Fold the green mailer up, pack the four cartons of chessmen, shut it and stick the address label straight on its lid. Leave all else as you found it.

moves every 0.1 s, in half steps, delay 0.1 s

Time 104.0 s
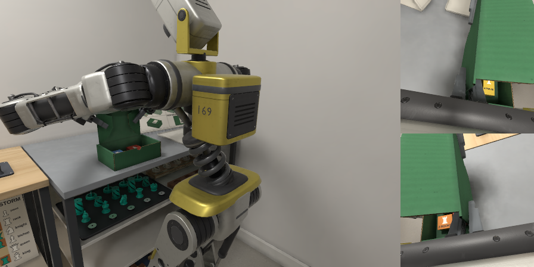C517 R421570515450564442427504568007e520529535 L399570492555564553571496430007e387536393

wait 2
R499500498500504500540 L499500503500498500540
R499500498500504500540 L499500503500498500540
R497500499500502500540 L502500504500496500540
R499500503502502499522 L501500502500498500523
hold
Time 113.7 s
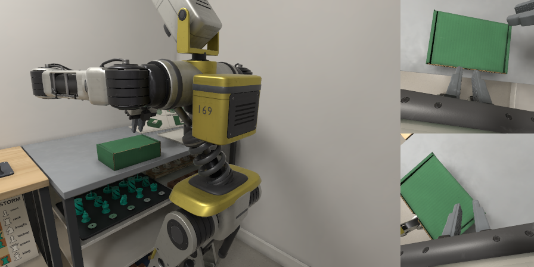C517 R429572517448585490478498598022e523513537 L434569475471588537578500562019e392518417

R587484559498582505500 L417494478502572499500
R595486563495584509500 L426496489503570501500
R602486564493582514500 L434496503503570501500
R610488563491578519500 L447500519503572501500
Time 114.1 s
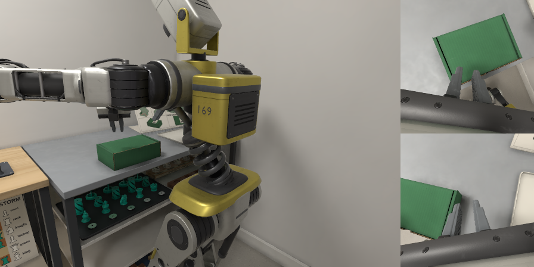C517 R448569529446582521538501593022e543511537 L417568471494588548599499515019e384516386

R617492560486574525500 L458502539503572501500
R620494555482566531500 L468504554503572501500
R620498550482558535500 L475506564503572501500
R620500546483548542500 L477508570503572501500
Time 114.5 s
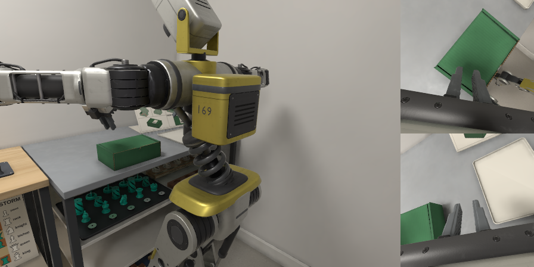C517 R473567541446574540576523561022e570516528 L409568480519587546593499463019e384517383

R621500543482542546500 L480506567503566501500
R620502546483540548500e609516365 L489504541503542501500e512510549
R618506551484540545500e581522370 L497502514501516502500e505498522
R614510557484540545500
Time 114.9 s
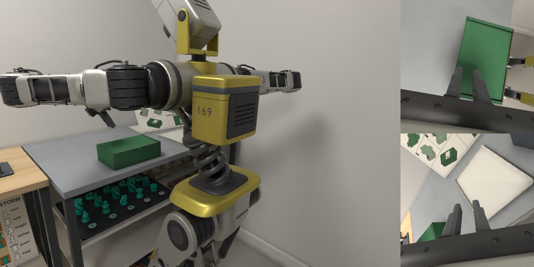C517 R496567550438562548579552534022e597517503 L406569491535586537573499432019e386521399

R611516565484538545500
R605522576485536543500 L497502499
R598524585486534540500
R591528590487532538500
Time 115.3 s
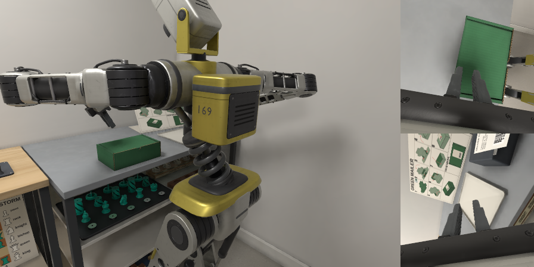C517 R519570564435547560562578506022e605519485 L406569491535587536572500431019e386520399

R586534594488530535500e485488543
R581534598488528533500e477494555
R575532593489526531500e473506556
R547520556495516519500
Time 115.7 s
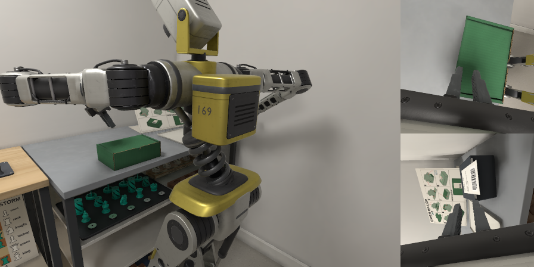C517 R541578586439535571535592484022e602517493 L405569491535587536572500431019e386520399

R517506521499506507500
hold
hold
hold
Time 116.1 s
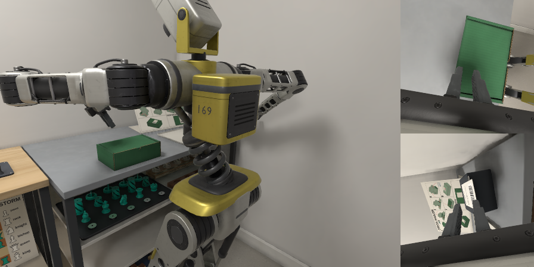C517 R545580591441533574529594481022e600517498 L405569491535587536572500431019e386520399

hold
R497500499
hold
hold
hold
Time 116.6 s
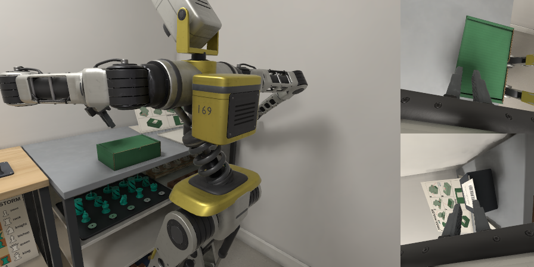C517 R544579591441533574529594481022e600518498 L405569491535587536572500431019e386520399

R488522513506500508500
R478540526511500515500e463520558
R477536533511500515500e453506569
R482524529506502510500e451496565
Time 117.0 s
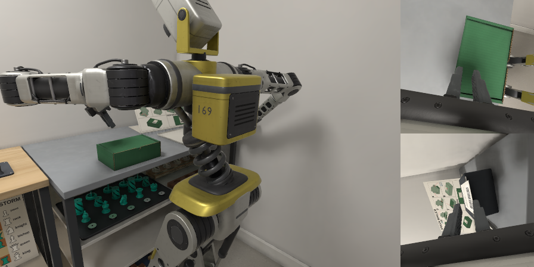C517 R541585595439525575522597486022e596520504 L405569491535587536572500431019e386520399

R482514525505502507500e457494552
R482510520e464496539
R488506513e480500521
hold
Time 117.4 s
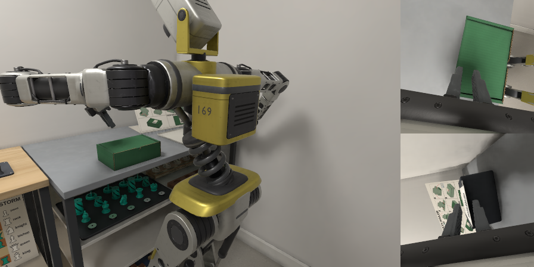C517 R538588600438520576518598489022e587520516 L405569491535587536572500431019e386520399

R500500500500500500500
hold
R500500500500500500478
hold
hold
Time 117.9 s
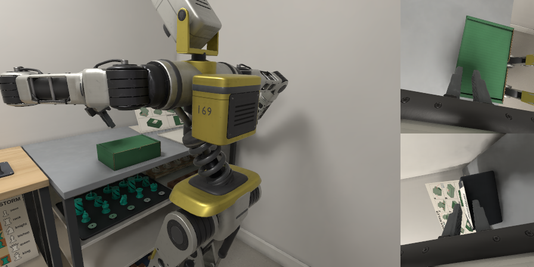C517 R538588600438520576518598489019e586520517 L405569491535587536572500431019e386520399

hold
R502508499
R502498499500500500500
R502482499501500502500
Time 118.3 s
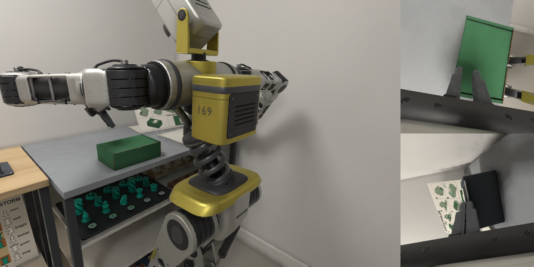C517 R537587600438518576516598489000e586520516 L405569491535587536572500431019e386520399

R499460498502500504500e527490476
R501446497e533484469
R502440499
R501440502
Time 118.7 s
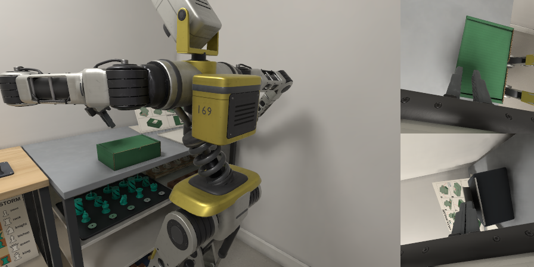C517 R538579600438517577514598490000e591518512 L405569491535587536572500431019e386520399

R500462500
R500488500
hold
R498500501
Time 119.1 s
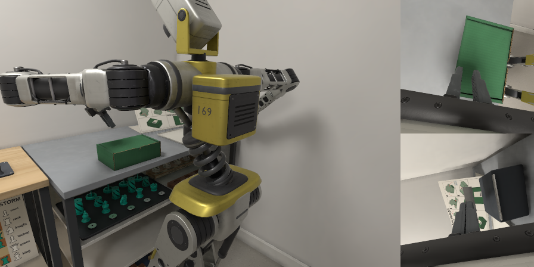C517 R538571600438517577515598490000e595516507 L405569491535587536572500431019e386520399

R493500494
R466496464
R437494431500502500500
R422490415500504500500
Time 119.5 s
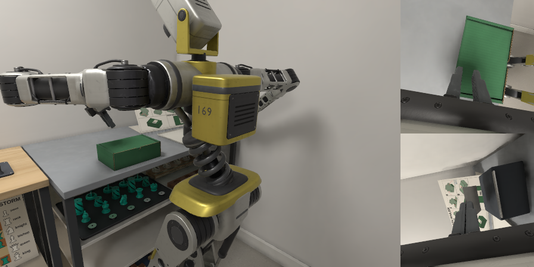C517 R535571597438517576514598490000e596516506 L405569491535587536572500431019e386520399

R418490415499504498500
R418492415499504498500
R419494414499504498500
R419492414501504497500
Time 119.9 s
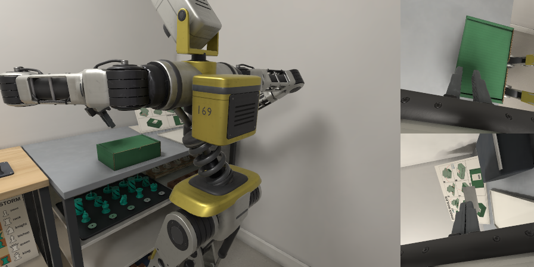C517 R517569579440517578514598489000e598516502 L405569491535587536572500431019e386520399

R419492414
R420494416500504500500
R420498416
R418498415499504498500
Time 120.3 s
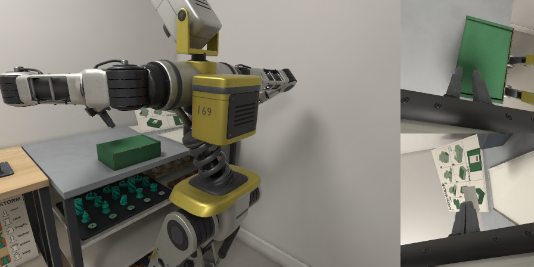C517 R500567560443518580515598489000e591517511 L405569491535587536572500431019e386520399

R418498415499504498500
R420500416500504500500
R420502416500504500500
R420504416500506500500
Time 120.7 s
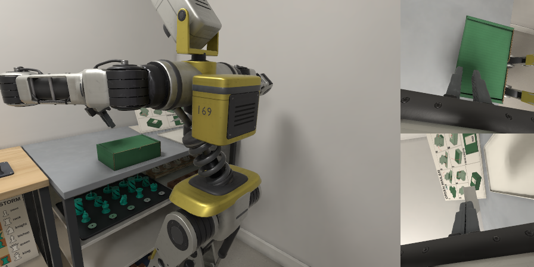C517 R483567542445519581515598488000e569524529 L405569491534587536572500431019e386520399

R418504415
R418506415500504500500e354586493
R419508414500504500500e386612460
R423508417500504500500e425636429
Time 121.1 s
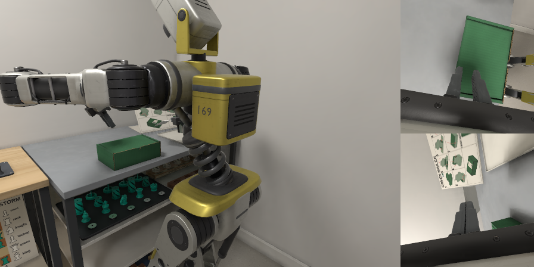C517 R467568526447519583515598487000e536540534 L405569491534587536572500431019e386520399

R430508423500504500500e446632410
R428510424500504500500e442612401
R421510418e436592390
R419508412500502500500e439580378
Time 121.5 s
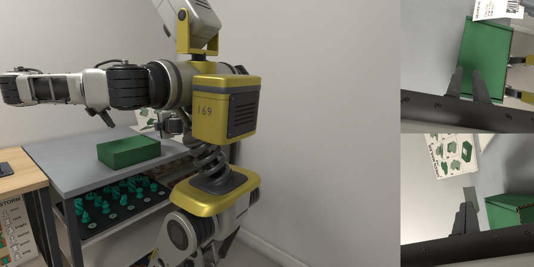C517 R449570506451520585515598486000e521567516 L405569491535587536572500431019e386520399

R421508413500502500500e446566369
R443506439e467540403
R474502474e488514460
Re500500494
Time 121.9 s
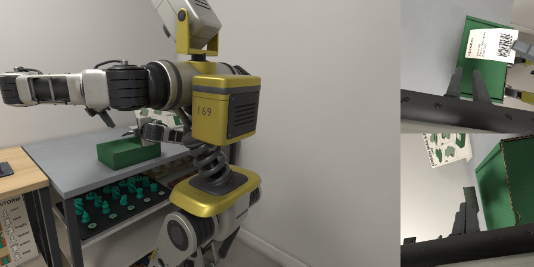C517 R434572490454521586516598485000e509581491 L405569491535587536572500431019e386520399

hold
hold
R498506501
R498516501e511508489
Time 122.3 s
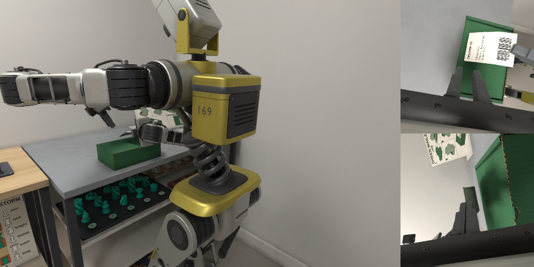C517 R433572489453521586516598485000e509581490 L405569491535587536572500431019e386520399

R500522500500502500500e515512483
R502522499e515512483
R501522497e517512484 L515512509497500503500
R503522497e519512483 L533528523494500507500
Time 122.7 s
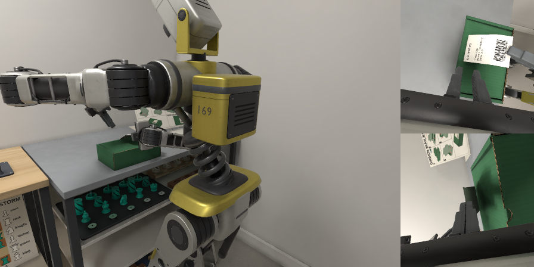C517 R433576489453520586515598485000e512583487 L405569491535587536572500431019e386520399

R505520496e519510483 L548536532490500508500
R507522495e519510483 L549538534489500509500
R505522496e517510484 L548538532489500511500
R503522497e517510484 L547538530491500510500
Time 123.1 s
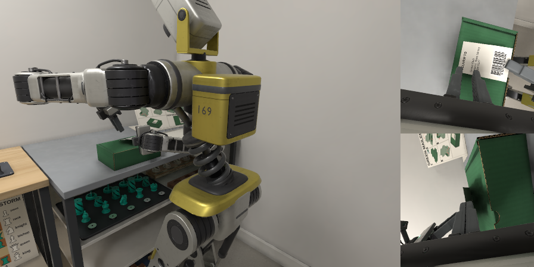C517 R434581488453520586515598485000e516585484 L414576497530591530572499431019e389521409

R503516497e513506488 L537534526492500507500
L524532516495500504500
L512528508499500503500
L505528502
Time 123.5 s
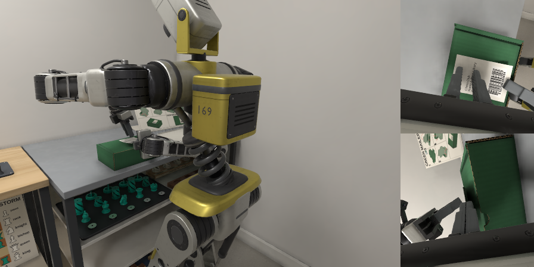C517 R435584488453520586515598485000e518586481 L422583503524594525572500431019e394522419

L502518499
hold
hold
R500500500500500500514
